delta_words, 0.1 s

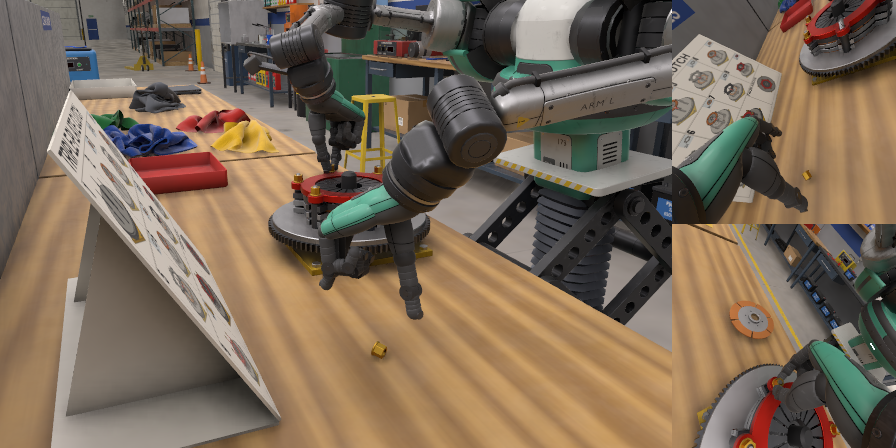R -10 223 967, 1 100 -1, 54 0 84, 1, tips 16 36 124, 17 58 126, 6 45 63, -10 43 55, -22 42 50. L 31 271 561, -1 100 0, 80 1 -60, 70, tips 15 12 123, 15 -104 124, 6 -43 74, -10 -40 66, -21 -39 60. Base. Camera 342, 0 32 95, 100 1 0

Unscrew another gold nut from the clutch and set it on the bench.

R right 0 close 1t500513496i502485494m500500500r500500500l500500500 L right 2 near 1 tipaway 1 ccw 4 tipright 1 close 6t500495501i500506501m500500500r500500499l500500500 B500500500
